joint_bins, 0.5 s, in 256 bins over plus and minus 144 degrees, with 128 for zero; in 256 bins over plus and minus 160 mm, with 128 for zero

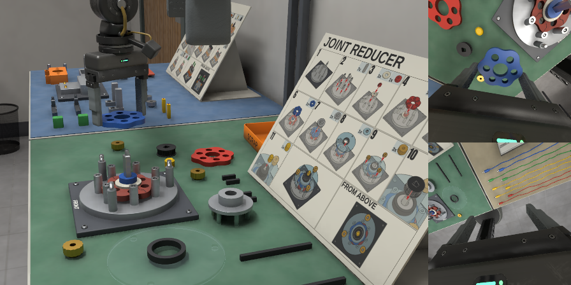R joints 143 32 -131 90 -84 42 134, 516 -350 370, 0 0 -100, 0 -100 0, 110. L joints 111 45 -120 120 -70 6 107, 454 313 111, 0 0 -100, -82 -58 1, 90. Torso joints 746. Base. Camera 480 -656 398, 15 93 -34, 99 -16 1

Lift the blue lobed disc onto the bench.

128 128 128 128 128 128 128 255 119 129 126 124 133 120 123 184 127 128 128 128
